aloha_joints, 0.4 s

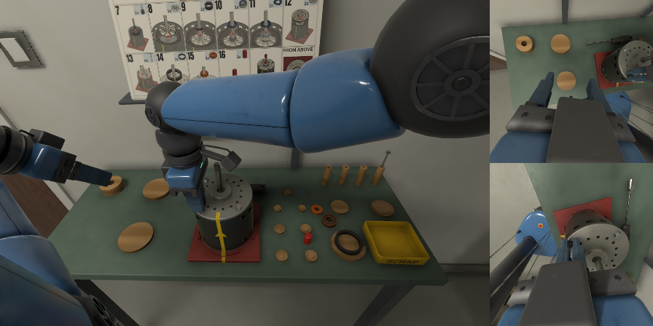R joints -52 43 35 0 -78 -30, 433 243 942, 0 0 -100, 99 -13 0, 9. L joints 48 4 103 33 -93 -64, 454 446 1025, 53 -22 -82, -39 -92 0, 66. Torso joints 844. Base. Camera 105 140 1314, 77 -1 -64, -5 -100 -5
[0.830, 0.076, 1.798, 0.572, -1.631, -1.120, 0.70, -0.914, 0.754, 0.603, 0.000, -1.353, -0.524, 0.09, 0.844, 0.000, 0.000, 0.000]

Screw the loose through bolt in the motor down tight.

[0.829, 0.075, 1.800, 0.572, -1.632, -1.119, 0.70, -0.916, 0.749, 0.611, -0.002, -1.358, 0.413, 0.00, 0.844, 0.000, 0.000, 0.000]
